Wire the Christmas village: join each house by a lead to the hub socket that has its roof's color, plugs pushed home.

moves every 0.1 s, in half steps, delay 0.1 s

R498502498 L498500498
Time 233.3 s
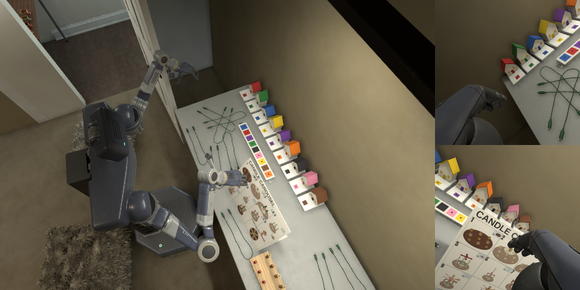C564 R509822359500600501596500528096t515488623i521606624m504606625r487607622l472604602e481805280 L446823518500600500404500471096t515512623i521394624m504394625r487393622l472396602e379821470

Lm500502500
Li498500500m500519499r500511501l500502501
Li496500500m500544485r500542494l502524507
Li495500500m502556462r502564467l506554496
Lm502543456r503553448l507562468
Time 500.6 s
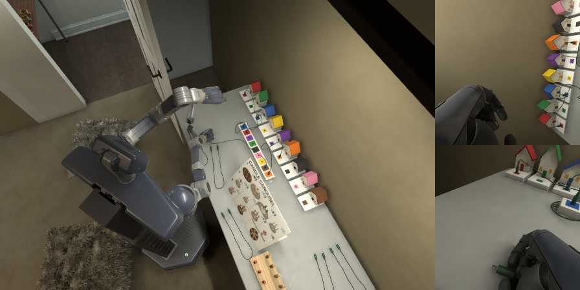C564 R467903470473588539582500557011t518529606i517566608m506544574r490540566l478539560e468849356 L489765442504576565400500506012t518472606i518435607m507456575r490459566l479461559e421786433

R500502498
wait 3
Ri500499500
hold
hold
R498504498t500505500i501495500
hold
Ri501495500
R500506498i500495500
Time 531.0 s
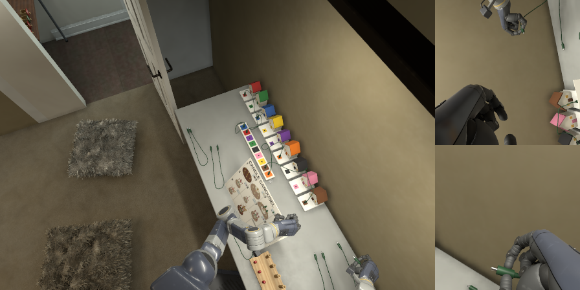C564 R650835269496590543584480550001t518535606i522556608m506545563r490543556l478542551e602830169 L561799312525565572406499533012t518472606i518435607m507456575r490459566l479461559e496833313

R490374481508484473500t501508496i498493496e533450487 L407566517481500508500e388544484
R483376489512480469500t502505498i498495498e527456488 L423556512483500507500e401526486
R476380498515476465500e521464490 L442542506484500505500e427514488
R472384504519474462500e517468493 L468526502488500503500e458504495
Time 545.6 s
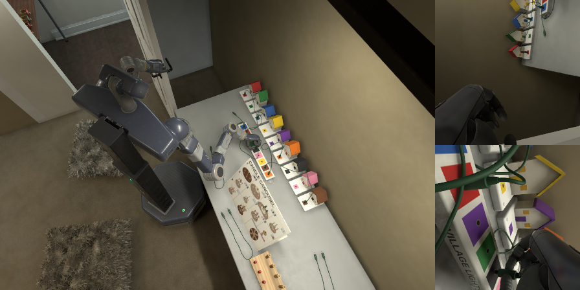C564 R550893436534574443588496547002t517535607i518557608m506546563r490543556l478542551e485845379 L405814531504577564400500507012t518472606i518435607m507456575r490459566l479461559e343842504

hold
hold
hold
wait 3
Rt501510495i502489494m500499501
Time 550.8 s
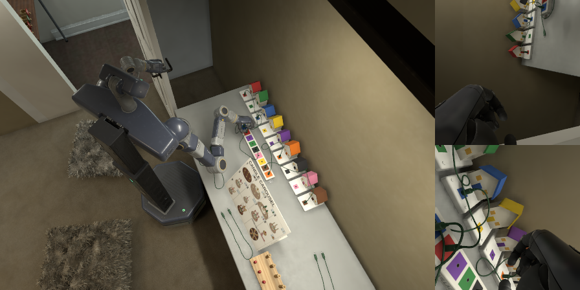C564 R537865459531588463587490549012t518528606i517566608m506543574r490541566l478539559e491844391 L405814531504577564400500507012t518472606i518435607m507456575r490459566l479461559e343842504

R480456574553488536500e510496521
R480488578551488540500e495504516
R478518578551486542500e483512509
R478548576549488540500
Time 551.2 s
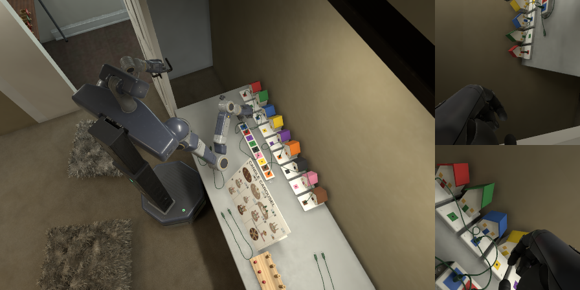C564 R531858478506600502584494554012t518528606i517566608m506543574r490541566l478539559e490845394 L405814531504577564400500507012t518472606i518435607m507456575r490459566l479461559e343842504

R482570574543488539500
R481588568537490535500
R480594558530492528500
R483582539519494517500
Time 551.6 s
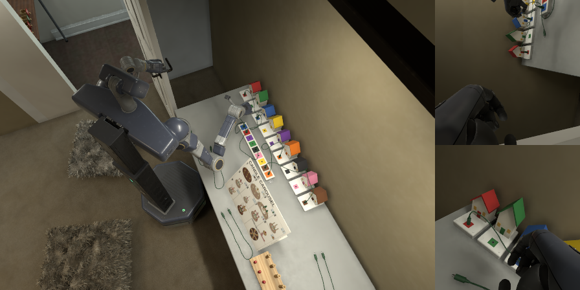C564 R526872495477592532581499559012t518528606i517566608m506543574r490541566l478539559e482850396 L405814531504577564400500507012t518472606i518435607m507456575r490459566l479461559e343842504

R488560523509498509500
R491534509
hold
hold
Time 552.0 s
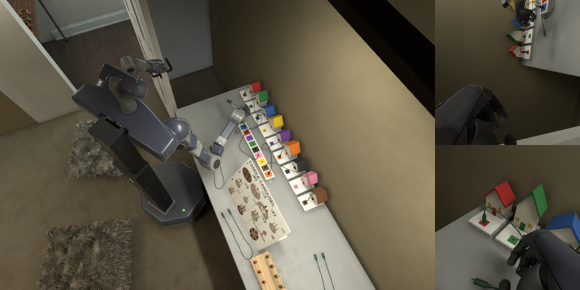C564 R524882500471588537580500561012t517528606i517566608m506543574r490541566l478539559e480851397 L405814531504577564400500507012t518472606i518435607m507456575r490459566l479461559e343842504

hold
R491518511500498500500
R480536524
R474552530500496498500e505498514
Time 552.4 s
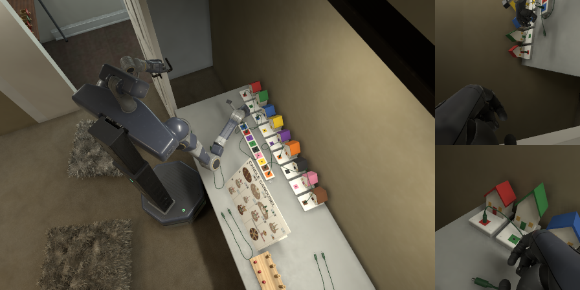C564 R523885502471588537579500561012t518528606i517566608m506543574r490541566l478539559e480851398 L405814531504577564400500507012t518472606i518435607m507456575r490459566l479461559e343842504

R474564530502494498500
R482566523502496500500
R485562515500498500500
R492546507
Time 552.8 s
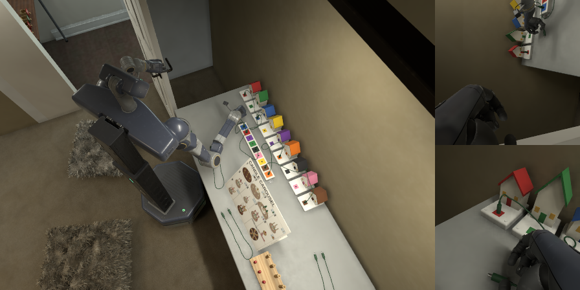C564 R518898508470588536577500564012t517528606i517566608m506543574r490541566l478539559e480851401 L405814531504577564400500507012t518472606i518435607m507456575r490459566l479461559e343842504

R496532500
R500516498
hold
hold
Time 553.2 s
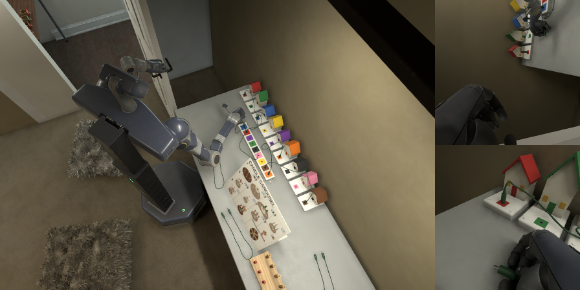C564 R518903509470588536577500564012t518528606i517565608m506543574r490541566l478539559e480851402 L405814531504577564400500507012t518472606i518435607m507456575r490459566l479461559e343842504

Rt500501500
Rt500504500i501496500
Rt500505500i501495500
hold
R498504498i500495500
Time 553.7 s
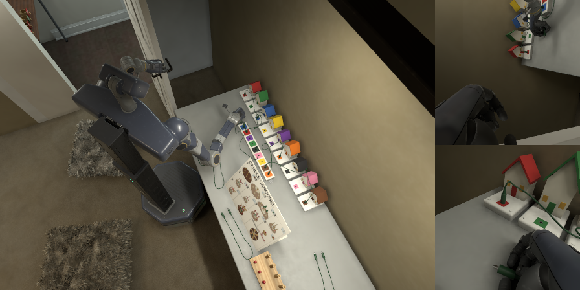C564 R518903508470588536577500564006t518531606i518562608m506543574r490541566l478539559e480851402 L405814531504577564400500507012t518472606i518435607m507456575r490459566l479461559e343842504

Rt499502500i500495500
Ri500495500
Ri500499500
Rt500502499i501497499m500500499r500500499
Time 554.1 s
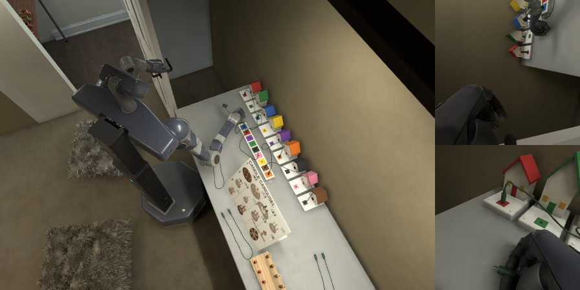C564 R518903509471588536577500564002t518533606i518557608m506543574r490541566l478539559e480851402 L405814531504577564400500507012t518472606i518435607m507456575r490459566l479461559e343842504

Rt500505498i501494497m500500497r500500497l501501498
Rt500507497i501492496
Rm500500497r500500497l501501497
R500504498m500500497r500500497
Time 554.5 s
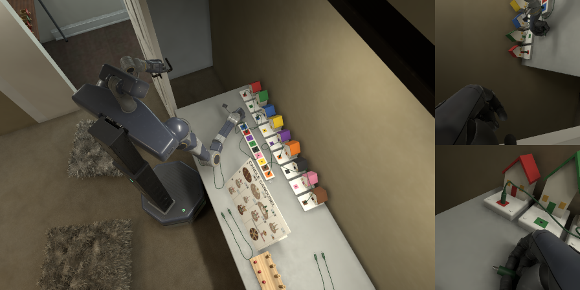C564 R518903509470588536577500564001t518534606i519556607m507543571r490541564l479540557e480851402 L405814531504577564400500507012t518472606i518435607m507456575r490459566l479461559e343842504

Rm500500497l500500498
Rm500500497r500500497l500500498
hold
R500498498500498500500m500500497r500501497l500501498
